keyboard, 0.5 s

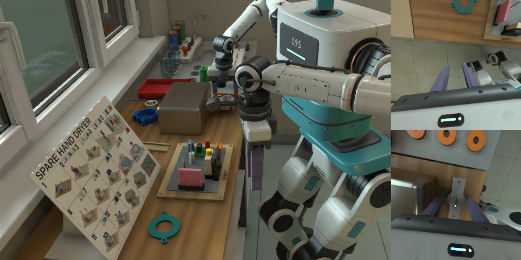R 70 736 1472, 0 100 0, 99 0 -15, 67. L 95 566 747, 0 100 0, -4 0 100, 40. Base. Camera 764, -4 50 87, 100 8 0

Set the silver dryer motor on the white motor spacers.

R> r12 s1 x25
